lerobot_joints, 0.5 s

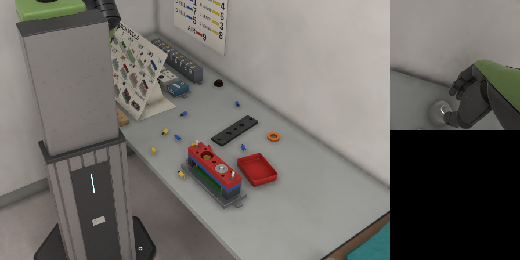R joints 41 7 52 -55 8, 712 -241 72, 4 -1 -100, 98 -19 4, 31, tips 15 24 125, 24 69 126, 6 70 125, -10 41 66. Torso joints 764. Base. Camera -1306 239 1085, 70 -39 -60, -47 -88 2
{"j1.pos": 41.4, "j2.pos": 6.9, "j3.pos": 52.1, "j4.pos": -54.6, "j5.pos": 8.3, "grip.pos": 32, "thumb_x.pos": 15.3, "thumb_y.pos": 23.8, "thumb_z.pos": 124.5, "index_x.pos": 23.5, "index_y.pos": 69.2, "index_z.pos": 125.8, "middle_x.pos": 6.3, "middle_y.pos": 69.6, "middle_z.pos": 125.3, "ring_x.pos": -10.0, "ring_y.pos": 40.6, "ring_z.pos": 66.0, "t1.pos": 763.7, "forward.pos": 0.0, "left.pos": 0.0, "turn_left.pos": 0.0}

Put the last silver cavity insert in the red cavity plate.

{"j1.pos": 42.4, "j2.pos": 6.9, "j3.pos": 46.2, "j4.pos": -49.7, "j5.pos": 8.2, "grip.pos": 32, "thumb_x.pos": 15.2, "thumb_y.pos": 23.9, "thumb_z.pos": 124.5, "index_x.pos": 23.4, "index_y.pos": 68.7, "index_z.pos": 125.5, "middle_x.pos": 6.3, "middle_y.pos": 69.7, "middle_z.pos": 125.2, "ring_x.pos": -10.0, "ring_y.pos": 40.6, "ring_z.pos": 66.1, "t1.pos": 764.0, "forward.pos": 0.0, "left.pos": 0.0, "turn_left.pos": 0.0}
